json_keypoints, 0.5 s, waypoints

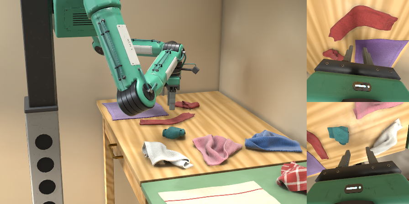R 372 -139 309, -2 -1 -100, -17 -99 2, 50. L 457 186 261, -1 8 -100, -99 15 2, 31. Base. Camera -136 -1748 846, 25 92 -30, 97 -26 0
{"right": {"points": [374.3, -137.6, 429.2, 377.5, -104.6, 308.7, 365.7, -173.9, 309.9]}, "left": {"points": [457.8, 177.3, 380.5, 431.4, 190.3, 261.3, 482.2, 182.4, 260.3]}, "base": [0.0, 0.0, 0.000]}

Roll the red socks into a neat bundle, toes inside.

{"right": {"points": [374.0, -137.8, 429.2, 377.2, -104.8, 308.7, 365.4, -174.1, 309.9]}, "left": {"points": [582.0, 232.5, 367.1, 552.7, 244.7, 248.1, 608.1, 246.4, 247.5]}, "base": [0.0, -0.1, 0.000]}
